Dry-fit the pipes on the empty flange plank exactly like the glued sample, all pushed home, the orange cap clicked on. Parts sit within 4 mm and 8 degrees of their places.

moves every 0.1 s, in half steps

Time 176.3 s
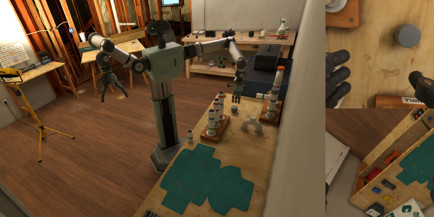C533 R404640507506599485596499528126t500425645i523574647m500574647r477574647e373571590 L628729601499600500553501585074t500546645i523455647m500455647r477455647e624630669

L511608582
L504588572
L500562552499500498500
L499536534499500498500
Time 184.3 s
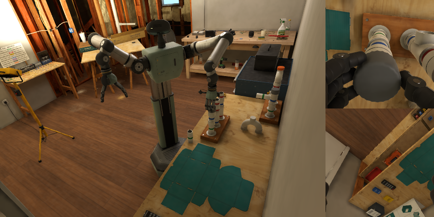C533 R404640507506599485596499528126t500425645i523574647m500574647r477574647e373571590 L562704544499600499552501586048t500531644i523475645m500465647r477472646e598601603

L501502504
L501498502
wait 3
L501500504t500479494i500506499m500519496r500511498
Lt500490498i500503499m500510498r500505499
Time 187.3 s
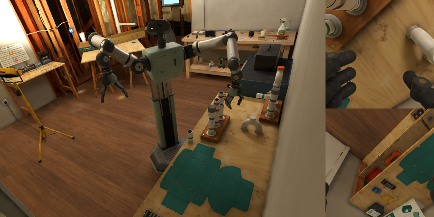C533 R404640507506599485596499528126t500425645i523574647m500574647r477574647e373571590 L606708548499600500599501517059t500539645i523463647m500462646r477462647e611607617

L607576511499558498500e518566497
L607576511499556498500e512570492
L609578510499556498500e507574488
L605572510500554500500e498570478
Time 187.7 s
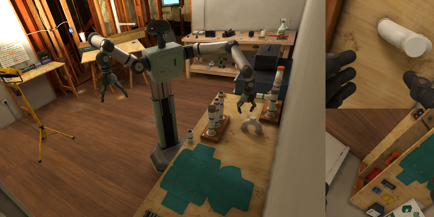C533 R404640507506599485596499528126t500425645i523574647m500574647r477574647e373571590 L629724550500600501597500475059t500539645i523463647m500462646r477462647e614622616

L586560509500546500500e492562473
L560542506498534499500e488550480
L532522503498520499500
L511506503499508498500
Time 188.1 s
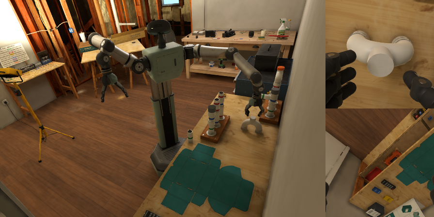C533 R404640507506599485596499528126t500425645i523574647m500574647r477574647e373571590 L644735551499600500587501451059t500539645i523463647m500462646r477462647e612632612

hold
hold
hold
hold
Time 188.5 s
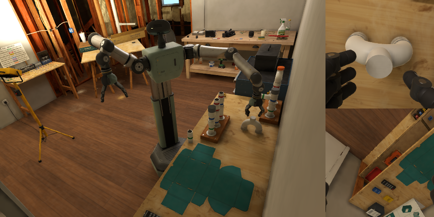C533 R404640507506599485596499528126t500425645i523574647m500574647r477574647e373571590 L644735551500600501587500450059t500539645i523463647m500462646r477462647e612633612

L498498501
L494498502
L494498502
hold
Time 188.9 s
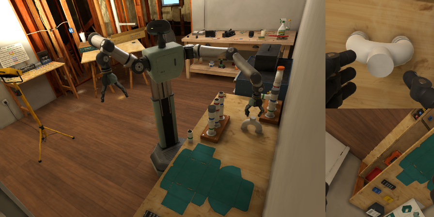C533 R404640507506599485596499528126t500425645i523574647m500574647r477574647e373571590 L644735551500600501587500450059t500539645i523463647m500462646r477462647e612632612

hold
L499502502
L501516502
L501530502500502500500t500498500i500502500m500502500r500502500
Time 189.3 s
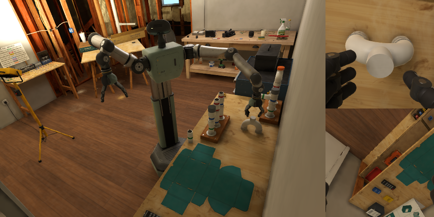C533 R404640507506599485596499528126t500425645i523574647m500574647r477574647e373571590 L644736551500600501587500450059t500539645i523463647m500462646r477462647e612634611

L501536502i500501500m500501500r500501500
L501534502498502501500t500493499i500504500m500503500r500504500
L501520502t500497500i500503500r500503500
Lt500495500i500506500m500506500r500506500
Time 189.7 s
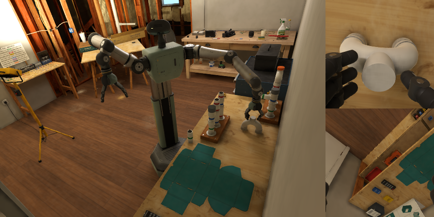C533 R404640507506599485596499528126t500425645i523574647m500574647r477574647e373571590 L644743551500600500586500449053t500535645i523465647m500464646r477465647e611638610

Lt500494500i500508500m500508500r500508500
Lt500491500i500510500m500511500r500510500
Lt500489500i500512500m500512500r500511500
Lt500488500i500512500m500512500r500512500
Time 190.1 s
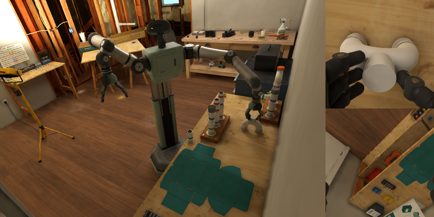C533 R404640507506599485596499528126t500425645i523574647m500574647r477574647e373571590 L644743551500600500586500449038t500528645i523475647m500473647r477475647e611638610

Lt500495498i500502499m500502499r500502499
Lt500486495i500503498m500507497r500503498
Lt500478490i500506496m500513495r500506496
Lt500478491i500508497m500516495r500507497
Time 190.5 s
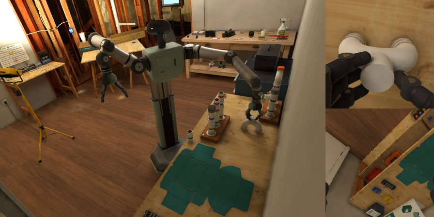C533 R404640507506599485596499528126t500425645i523574647m500574647r477574647e373571590 L644743551500600500586500449035t500524644i523481645m500471647r477481645e611638610

Lt500478491i500510497m500522494r500509497
Lm500523494r500506499
hold
Lt500479492m500523494
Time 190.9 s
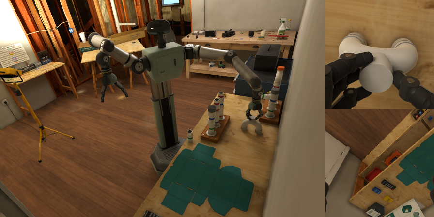C533 R404640507506599485596499528126t500425645i523574647m500574647r477574647e373571590 L644743551500600500586500449034t500523643i523483645m500471647r477484644e611638610

L499494502i500507498
L499474502
L498446501499498498500
L495412495500484500500
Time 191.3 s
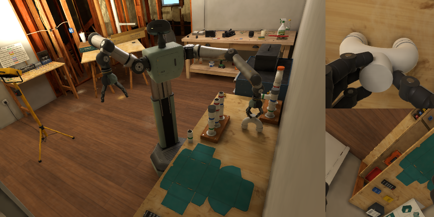C533 R404640507506599485596499528126t500425645i523574647m500574647r477574647e373571590 L644736551500600500587500451034t500522644i523483645m500471647r477484644e612634611

L486386494500468500500
L466376506500454500500
L446380522501448502500e516430541
L435386533501446502500e514424548
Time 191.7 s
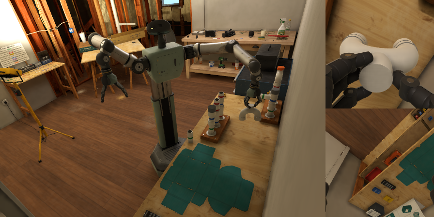C533 R404640507506599485596499528126t500425645i523574647m500574647r477574647e373571590 L636710552500600500598500483034t500522644i523483645m500471647r477484644e615621619

L428390539502446501500e506420550
L427394542501448502500e499418546
L425396542501450502500e492422544
L425396542501450502500e482418540
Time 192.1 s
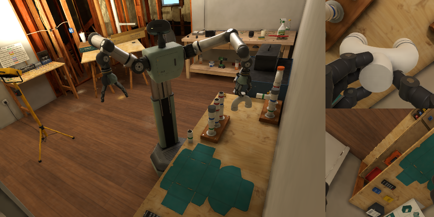C533 R404640507506599485596499528126t500425645i523574647m500574647r477574647e373571590 L622690559500600499599500516034t500522644i523483645m500471647r477484644e616604631

L425398542502450501500e476418538
L423394543501448502500e471420537
L423396543501450502500e467424538
L425396542501450504500e460426536
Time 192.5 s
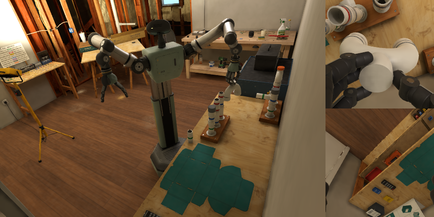C533 R404640507506599485596499528126t500425645i523574647m500574647r477574647e373571590 L603666568500600499584501555034t500522644i523483645m500471647r477484644e610587642

L425400542501448504500e456430535
L419414544501440502500e462444536
L419444544501436502500e477468529
L441514534503458503500e505506511
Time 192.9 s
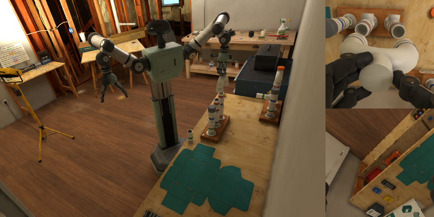C533 R403640507506599485596499528126t500425645i523574647m500574647r477574647e373571590 L587652577500600498553502585034t500522644i523483645m500471647r477484644e604576650

L467576522503484503500e525532493
L488586510e527534486
L499564502e520526488
L499532502t500480493m500524493r500506498e509514495
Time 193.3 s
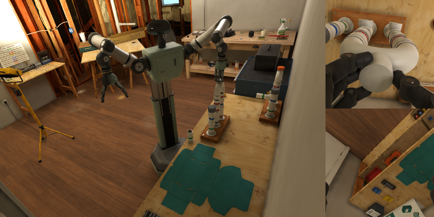C533 R404640507506599485596499528126t500425645i523574647m500574647r477574647e373571589 L584668578498600500551501586034t500522644i523483645m500471647r477484644e608582648

L497508505
hold
hold
hold
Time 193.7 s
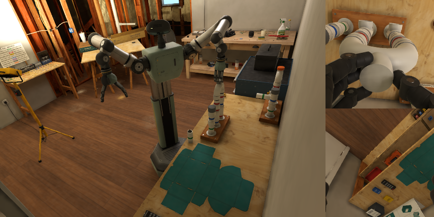C533 R403640507506599485596499528126t500425645i523574647m500574647r477574647e373571590 L583668579498600499551501586034t500523644i523483645m500471647r477485644e609583649

L503502503498500501500
L504508505
L502510506498500501500
L499510504
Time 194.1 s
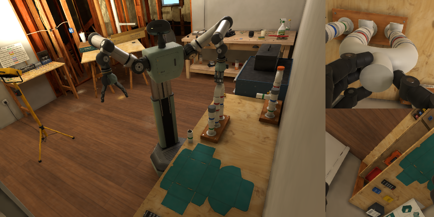C533 R404640507506599485596499528126t500425645i523574647m500574647r477574647e373571590 L584670579498600498551503586034t500523644i523483645m500471647r477485644e610584649

L499508504
L499508502
L499510502
L501510502
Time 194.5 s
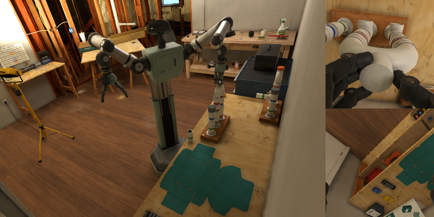C533 R404640507506599485596499528126t500425645i523574647m500574647r477574647e373571590 L584672579498600498551503586034t500523644i523483645m500471647r477485644e610585649

L501508502
L499508504
L499510504
L501510504
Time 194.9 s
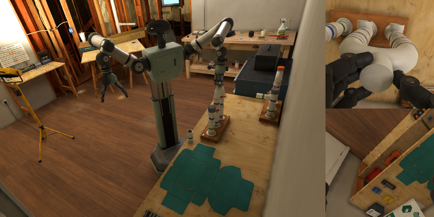C533 R404640507506599485596499528126t500425645i523574647m500574647r477574647e373571590 L584674579498600498551503586034t500523644i523483645m500471647r477485644e611586648

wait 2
L499498502
hold
L499500502t500486495i500505499m500517495r500503499
Lt500496499i500501500m500505499r500501500
Lt500501500i500499500m500499500r500499500
hold
Lt500501500i500499500m500499500r500499500
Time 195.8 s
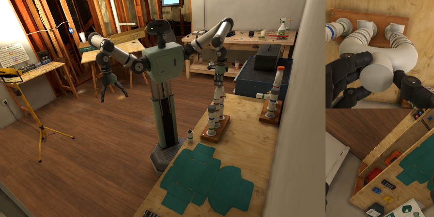C533 R404640507506599485596499528126t500425645i523574647m500574647r477574647e373571590 L584675579498600498551503586038t500525644i523482645m500469647r477483645e611587648

Li500499500r500499500
Lt500503500i500496500m500497500r500496500
Lt500507500i500489500m500494500r500488501
Lt500508501i500486501r500484502
Lt500505501i500490501m500498500r500488502
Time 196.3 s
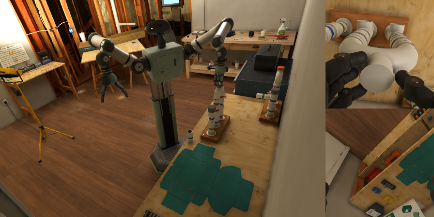C533 R404640507506599485596499528126t500425645i523574647m500574647r477574647e373571590 L584675579498600498551503586048t500530645i523474646m500465647r477474645e611587648

Li500496501m500501499r500495501
Lt500501500m500503500
L501492502t500503500i500498500m500500499r500498500
L501470502t500506500i500495500m500497500r500495500
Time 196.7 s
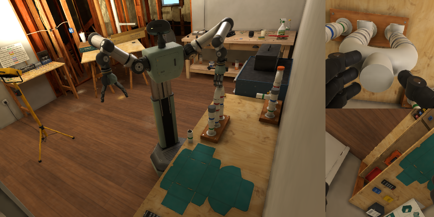C533 R404640507506599485596499528126t500425645i523574647m500574647r477574647e373571590 L584675579498600498551503586049t500532645i523469646m500466647r477469646e611586648

L506446498t500502500i500498500m500499500r500498500e486476508
L527430484t500504500i500496500m500497500r500496500e480468504
L552440471t500506500i500494500m500494500r500494500e480474489
L573494456t500508500i500492500m500493500r500492500e493496469
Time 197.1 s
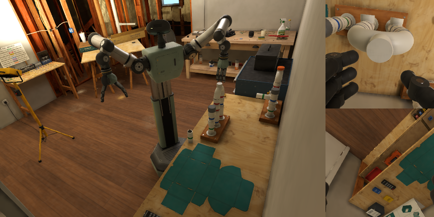C533 R404640507506599485596499528126t500425645i523574647m500574647r477574647e373571590 L589662576498600498551503586057t500537645i523465646m500462646r477464646e608581649

L587556454m500495500e508522456
L591590468501502498500m500498500
L589600491
L582602524e544572508
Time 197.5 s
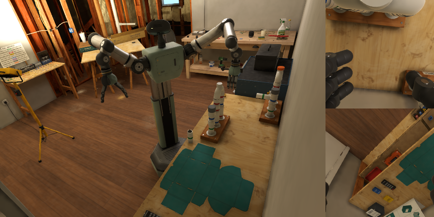C533 R404640507506599485596499528126t500425645i523574647m500574647r477574647e373571589 L608678568498600499551501586067t500543645i523459646m500458646r477458646e611588642

L571602552e552588535
L563598576e547586555
L551590583e538582566
L538592591499500498500e531584572
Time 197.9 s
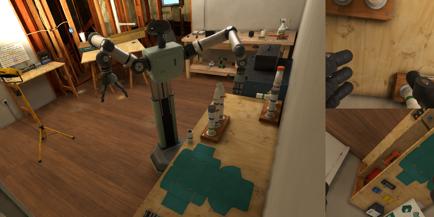C533 R404640507506599485596499528126t500425645i523574647m500574647r477574647e373571590 L622699582498600499551502586068t500543645i523459646m500458646r477458646e621606653

L524594591501502498500e523588574
L508594593e514592577
L495592597e503586584
L479588595e495574583
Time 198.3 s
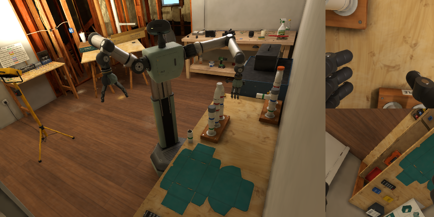C533 R404640507506599485596499528126t500425645i523574647m500574647r477574647e373571590 L624720602499600499552501585068t500543645i523459646m500458646r477458646e624625671

L467590597e487562579
L464586593502500499500
L462586592
Re501498498 L462586592e478518560
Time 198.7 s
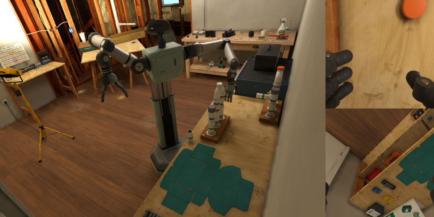C533 R404640507506599485596499528126t500425645i523574647m500574647r477574647e373571589 L617739622499600500552500585068t500543645i523459646m500458646r477458646e620637688

L464586591e479504552
L461594603499502498500e480496547
L464588598e485494534
L471562573
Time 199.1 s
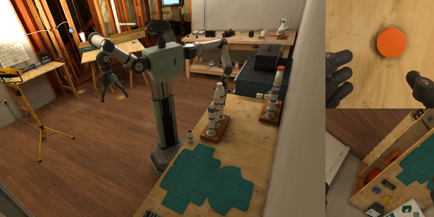C533 R404640507506599485596499528126t500425645i523574647m500574647r477574647e373570589 L609757641500600500553500585068t500543645i523459646m500458646r477458646e616637697

L482540547500500500500
L490520524
hold
hold
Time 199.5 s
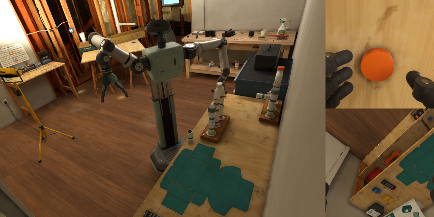C533 R404640507506599485596499528126t500425645i523574647m500574647r477574647e373570589 L607763647500600500553500585068t500543645i523459646m500458646r477458646e616636698

hold
L498512501
L498528499t500498500i500502500m500502500r500502500
L497532497i500501500m500501500r500501500
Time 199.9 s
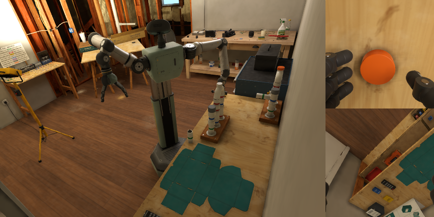C533 R404640507506599485596499528126t500425645i523574647m500574647r477574647e373570589 L606766647500600500552500585067t500543645i523459646m500458646r477458646e617637695

L497528497t500493499i500504500m500504500r500504500
L498516499t500498500i500503500m500503500r500503500
Lt500495500i500506500m500506500r500506500
Lt500494500i500508500m500508500r500508500
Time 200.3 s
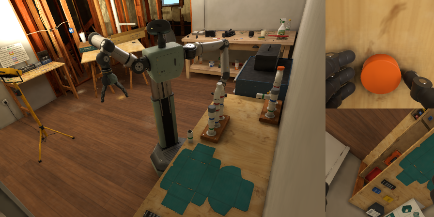C533 R404640507506599485596499528126t500425645i523574647m500574647r477574647e373570589 L606770646500600500552500585060t500539645i523462646m500462647r477462647e619639691

Lt500490500i500510500m500510500r500510500
Lt500488500i500511500m500511500r500511500
Lt500488500i500511500m500512500r500511500
Lt500492498i500502499m500504499r500503499
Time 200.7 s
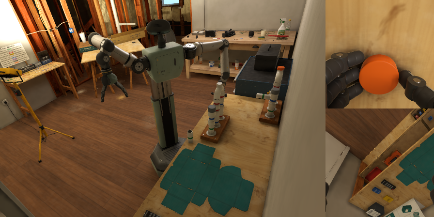C533 R404640507506599485596499528126t500425645i523574647m500574647r477574647e373570589 L606770646500600500552500585045t500531646i523474646m500468647r477474647e618639691

L501500502t500484494i500504498m500510497r500504498
Lt500476491i500506497m500515496r500507497
Lt500478492m500517496r500509497
Lt500477492i500509498m500523495r500514497
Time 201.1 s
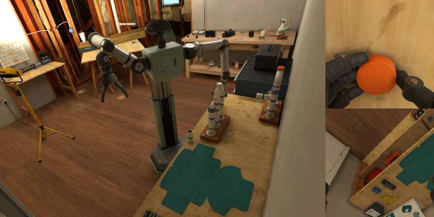C533 R404640507506599485596499528126t500425645i523574647m500574647r477574647e373570589 L606770646500600500552500585043t500527644i523477645m500466647r477474646e618638691

hold
hold
L501474498i500506499
L507446490
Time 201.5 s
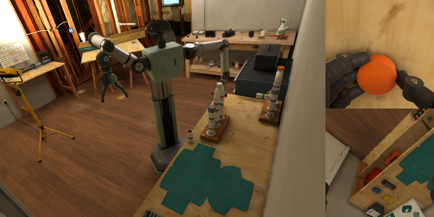C533 R404640507506599485596499528126t500425645i523574647m500574647r477574647e373570589 L607768646500600500552500585043t500528644i523479645m500467647r477474646e618638693

L526424466
L544410444
L554406428
L560406420
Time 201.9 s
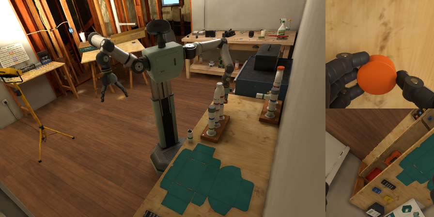C533 R404640507506599485596499528126t500425645i523574647m500574647r477574647e373570589 L615750636500600500553500585043t500528644i523479645m500467647r477474646e617636696

L562408418
L560410420500498500500
L557410421
L552410421498500501500
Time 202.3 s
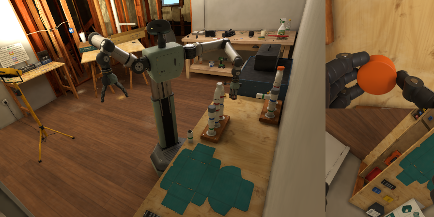C533 R404640507506599485596499528126t500425645i523574647m500574647r477574647e373570589 L629730618500600500552500585043t500528644i523479645m500467647r477475646e621635686

L530434444
L511458466500500500500
L502472477
Re502500499 L502472479e505488474
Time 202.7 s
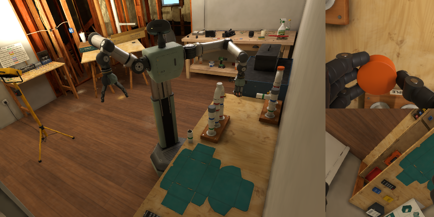C533 R404640507506599485596499528126t500425645i523574647m500574647r477574647e373570590 L633720608500600499552501585043t500528644i523479645m500467647r477475646e623633678

Re503500495 L502470479e505478474
L504470478e503476474
L502472477e502476472
L491454461e502458458
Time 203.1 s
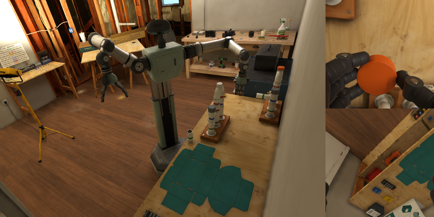C533 R404640507506599485596499528126t500425645i523574647m500574647r477574647e373571589 L634714603500600500552501585043t500528644i523479645m500467647r477475646e624629673

L475424434e501434439
L457406421e496422426
L442406421e488418429
L431406426498500501500e480420431
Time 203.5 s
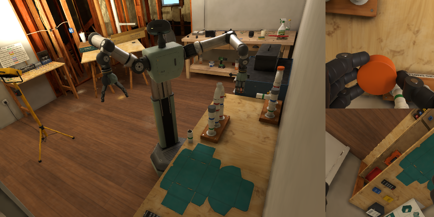C533 R404640507506599485596499528126t500425645i523574647m500574647r477574647e373571589 L627696588500600499552501585043t500528644i523479645m500467647r477475646e623613659

L425404434e474422437
L419404450e469424449
L413404467e464422462
L406402485e456410484
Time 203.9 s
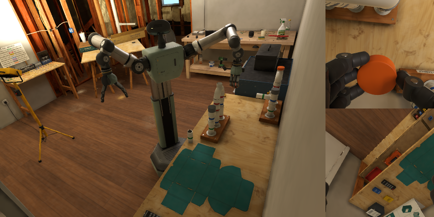C533 R404640507506599485596499528126t500425645i523574647m500574647r477574647e373571590 L610676576500600499552501585043t500528644i523479645m500467647r477475646e617596649

L402404505e451410502
L400430520e463440510
L399464527499500502500e481472506
L425502521
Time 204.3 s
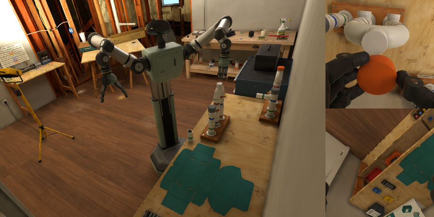C533 R403640507506599485596498528126t500425645i523574647m500574647r477574647e373571590 L588661578500600498552502585043t500528644i523479645m500467647r477475646e609583650

L466536512
L493540504
L501520502
Lt500478493i500507498m500523494r500512497
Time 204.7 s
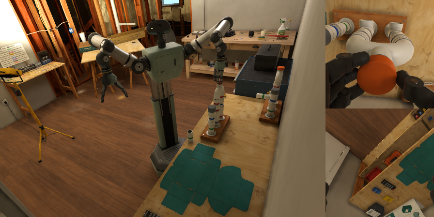C533 R404640507506599485596499528126t500425645i523574647m500574647r477574647e373571589 L583667579499600498552502585043t500528644i523479645m500467647r477475646e610585649

hold
hold
hold
L502500501
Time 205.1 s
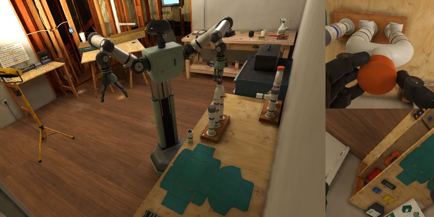C533 R404640507506599485596499528126t500425645i523574647m500574647r477574647e373571590 L583667579499600498552502585043t500528644i523479645m500467647r477475646e610585649

hold
hold
hold
hold
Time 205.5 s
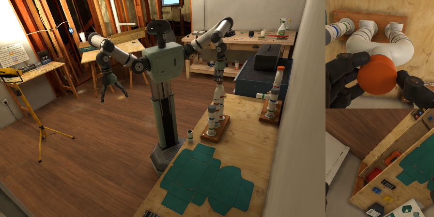C533 R404640507506599485596499528126t500425645i523574647m500574647r477574647e373571590 L583667579499600498552502585043t500528644i523479645m500467647r477475646e610585649

L499506504
L499512504
L501514504
L503514503
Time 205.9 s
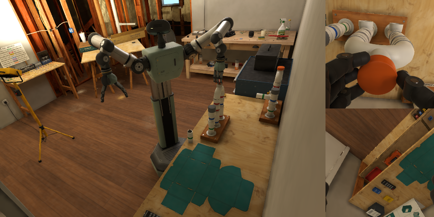C533 R404640507506599485596499528126t500425645i523574647m500574647r477574647e373571590 L583669579499600498552502585043t500528644i523479645m500467647r477475646e611586649

L501512502
L499508502
L499504502
hold
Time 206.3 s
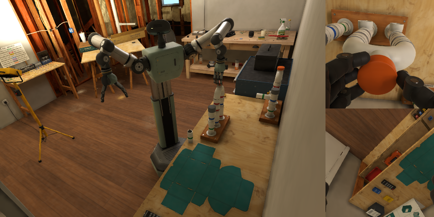C533 R404640507506599485596499528126t500425645i523574647m500574647r477574647e373571590 L583671579499600498552502585043t500528644i523479645m500467647r477475646e612587648

hold
hold
L501502504
L501506504
L501508502
